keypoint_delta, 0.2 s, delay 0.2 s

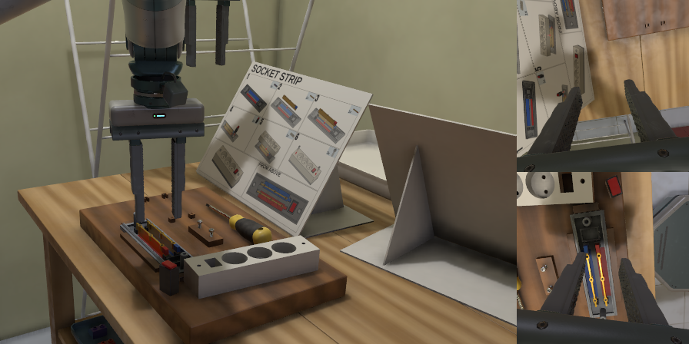R -135 342 808, 1 100 0, -95 1 -31, 44. L -100 169 1196, 0 100 0, -84 0 -55, 56. Base. Camera 463, 1 32 95, 100 -5 0

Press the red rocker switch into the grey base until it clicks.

R518500445501501463500500538 L501500499 B500500500
